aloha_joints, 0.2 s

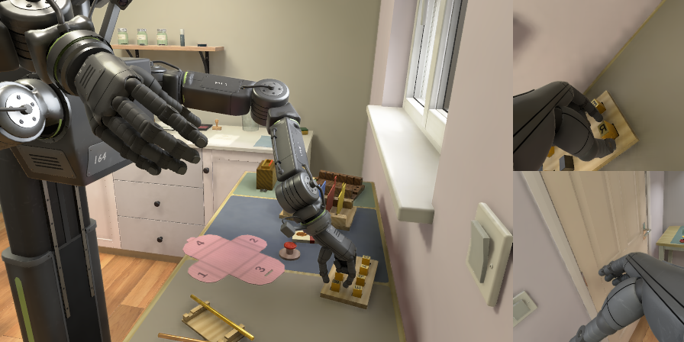R joints 17 106 6 134 60 -65 136, 482 -341 425, 73 37 -57, 47 -88 2, 81, tips 13 -10 103, 18 89 104, 3 90 105, -11 90 102, -24 88 86. L joints 86 18 -117 83 46 -51 87, 597 39 31, 0 0 -100, -100 7 0, 16, tips 13 -20 105, 13 -59 105, 5 -37 63, -8 -34 56, -18 -33 50. Torso joints 782. Base. Camera 653 -664 513, -30 89 -34, 95 32 1
[1.501, 0.320, -2.043, 1.455, 0.798, -0.887, 1.518, 0.19, 0.013, -0.020, 0.105, 0.013, -0.059, 0.105, 0.005, -0.037, 0.063, -0.008, -0.034, 0.056, -0.018, -0.033, 0.050, 0.300, 1.856, 0.099, 2.339, 1.042, -1.132, 2.378, 1.00, 0.013, -0.010, 0.103, 0.018, 0.089, 0.104, 0.003, 0.090, 0.105, -0.011, 0.090, 0.102, -0.024, 0.088, 0.086, 0.782, 0.000, 0.000, 0.000]

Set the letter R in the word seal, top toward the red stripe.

[1.497, 0.318, -2.043, 1.447, 0.797, -0.882, 1.516, 0.19, 0.012, -0.020, 0.104, 0.012, -0.059, 0.105, 0.005, -0.037, 0.063, -0.008, -0.034, 0.056, -0.018, -0.033, 0.050, 0.300, 1.857, 0.099, 2.339, 1.042, -1.132, 2.378, 1.00, 0.013, -0.010, 0.103, 0.018, 0.089, 0.104, 0.003, 0.090, 0.105, -0.011, 0.090, 0.102, -0.024, 0.088, 0.086, 0.782, 0.000, 0.000, 0.000]
